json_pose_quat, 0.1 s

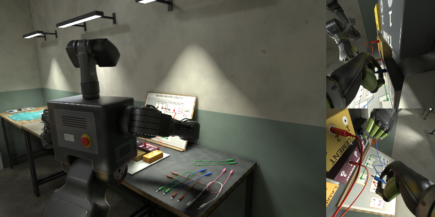R 512 56 163, 83 -35 -43, 43 90 10, 1, tips 18 34 107, 19 55 108, 7 45 63, -10 43 56, -22 42 51. L 506 205 62, 70 -48 -52, 50 86 -12, 0, tips 17 -37 106, 18 -57 109, 7 -45 63, -10 -43 56, -22 -42 51. Base. Camera -566 -607 564, 87 46 -21, 46 -89 -4
{"right": {"position": [0.512, 0.056, 0.163], "rotation": [0.527, 0.215, 0.819, -0.077], "gripper": 0.001, "thumb": [0.018, 0.034, 0.107], "index": [0.019, 0.055, 0.108], "middle": [0.007, 0.045, 0.063], "ring": [-0.010, 0.043, 0.056], "little": [-0.022, 0.042, 0.051]}, "left": {"position": [0.506, 0.205, 0.062], "rotation": [0.456, 0.198, 0.849, -0.178], "gripper": 0.000, "thumb": [0.017, -0.037, 0.106], "index": [0.018, -0.057, 0.109], "middle": [0.007, -0.045, 0.063], "ring": [-0.010, -0.043, 0.056], "little": [-0.022, -0.042, 0.051]}, "base": [0.000, 0.000, 0.000]}

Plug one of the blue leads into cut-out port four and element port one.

{"right": {"gripper": 0.000, "thumb": [0.019, 0.043, 0.103], "index": [0.021, 0.045, 0.102], "ring": [-0.011, 0.042, 0.056]}, "left": {"position": [0.505, 0.205, 0.054], "rotation": [0.453, 0.199, 0.850, -0.178], "thumb": [0.022, -0.062, 0.086], "index": [0.025, -0.029, 0.086], "little": [-0.021, -0.042, 0.051]}}
